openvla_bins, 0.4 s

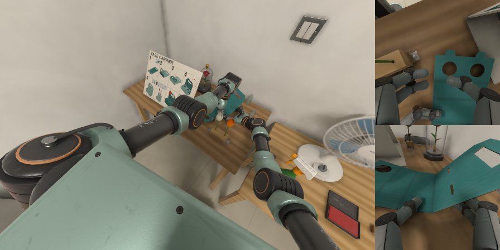R 275 -85 822, -32 -42 85, 88 -47 10, 60, tips 0 -40 145, 12 38 147, -12 37 146. L 147 -53 764, -27 65 71, -40 -74 53, 30, tips 0 24 129, 12 -23 131, -12 -23 130. Base. Head 29 54. Camera 638, 0 -59 -81

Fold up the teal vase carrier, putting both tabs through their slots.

128 128 128 128 128 128 123 128 128 128 128 128 128 128 128 128 132 118 118 128 128 128 61 128 128 128 128 128 128 128 128 128 128 128 128 128 128
